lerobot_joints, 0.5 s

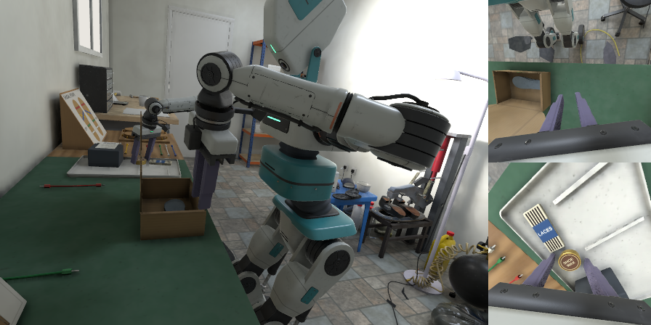R joints 84 62 -92 77 -105 75 -117, 552 -489 26, 18 -18 -97, 70 71 0, 72. L joints 107 68 -93 105 -70 92 -130, 424 291 182, 0 -24 -97, -19 95 -24, 30. Torso joints 313. Base. Camera 539 824 422, -34 -90 -27, -94 31 12
{"right_j1.pos": 83.5, "right_j2.pos": 61.5, "right_j3.pos": -91.8, "right_j4.pos": 77.2, "right_j5.pos": -104.8, "right_j6.pos": 75.0, "right_j7.pos": -116.7, "right_grip.pos": 56, "left_j1.pos": 106.8, "left_j2.pos": 67.7, "left_j3.pos": -92.9, "left_j4.pos": 105.3, "left_j5.pos": -69.5, "left_j6.pos": 91.6, "left_j7.pos": -129.7, "left_grip.pos": 23, "t1.pos": 312.6, "forward.pos": 0.0, "left.pos": 0.0, "turn_left.pos": 0.0}

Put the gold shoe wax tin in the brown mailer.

{"right_j1.pos": 83.2, "right_j2.pos": 61.5, "right_j3.pos": -91.9, "right_j4.pos": 77.0, "right_j5.pos": -104.9, "right_j6.pos": 74.5, "right_j7.pos": -116.8, "right_grip.pos": 33, "left_j1.pos": 106.8, "left_j2.pos": 67.8, "left_j3.pos": -93.0, "left_j4.pos": 105.3, "left_j5.pos": -69.5, "left_j6.pos": 91.6, "left_j7.pos": -129.7, "left_grip.pos": 23, "t1.pos": 312.6, "forward.pos": 0.1, "left.pos": 0.1, "turn_left.pos": 0.0}
